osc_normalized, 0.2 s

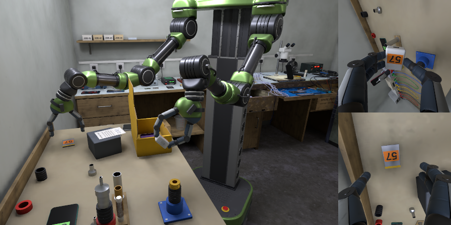R 755 -429 73, -2 3 -100, -83 56 3, 108, tips 0 -63 146, 12 62 147, -12 62 147. L 769 93 177, 60 -40 -70, -30 70 -65, 35, tips 0 26 145, 12 -26 146, -12 -26 146. Base. Camera 1290 437 485, -80 -50 -34, -53 85 0

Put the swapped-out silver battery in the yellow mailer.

[0.002, -0.036, -0.065, -0.014, -0.005, 0.008, -0.40, 0.000, 0.050, 0.000, 0.000, -0.051, 0.000, 0.000, -0.050, 0.000, 0.000, 0.000, 0.000, 0.000, 0.000, 0.000, 0.68, 0.000, 0.000, 0.000, 0.000, 0.000, 0.000, 0.000, 0.000, 0.000, 0.000, 0.000, 0.000]
